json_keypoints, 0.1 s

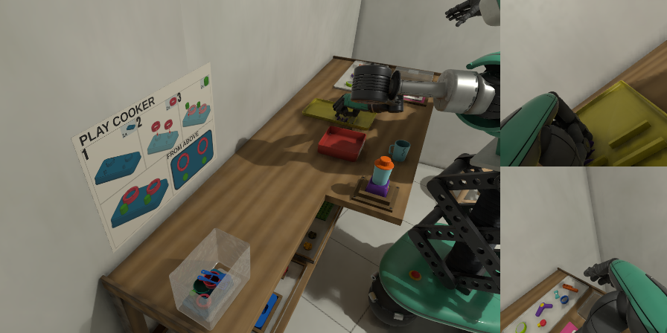R 430 -342 306, 60 48 -64, 69 -72 10, 96, tips 15 -12 123, 21 106 124, 4 106 125, -13 107 122, -28 104 102. L 544 172 15, 52 18 -84, -78 -29 -55, 0, tips 22 -44 81, 17 -47 124, 6 -43 74, -10 -40 66, -22 -39 60. Base. Camera -141 1201 650, 61 -52 -60, -65 -76 0
{"right": {"points": [358.2, -400.2, 383.1, 389.8, -300.6, 300.5, 469.5, -384.1, 311.6], "thumb": [15.0, -12.0, 123.1], "index": [21.1, 105.7, 124.2], "middle": [4.0, 106.3, 125.3], "ring": [-12.5, 106.7, 121.6], "little": [-28.1, 104.4, 102.2]}, "left": {"points": [481.7, 150.0, 115.8, 535.9, 169.0, 10.0, 551.6, 174.7, 20.9], "thumb": [21.6, -43.9, 80.6], "index": [17.4, -46.7, 124.1], "middle": [5.9, -43.4, 74.5], "ring": [-9.9, -40.3, 65.9], "little": [-21.9, -39.1, 59.9]}, "base": [0.0, 0.0, 0.000]}

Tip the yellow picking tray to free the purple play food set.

{"right": {"thumb": [14.9, -12.0, 123.1]}, "left": {"points": [478.3, 149.0, 113.9, 533.8, 168.3, 8.8, 549.7, 174.1, 20.2], "thumb": [22.0, -44.7, 81.0], "index": [17.0, -47.8, 124.8], "middle": [5.8, -43.1, 74.6], "ring": [-9.8, -40.3, 66.5], "little": [-21.8, -39.2, 59.9]}}
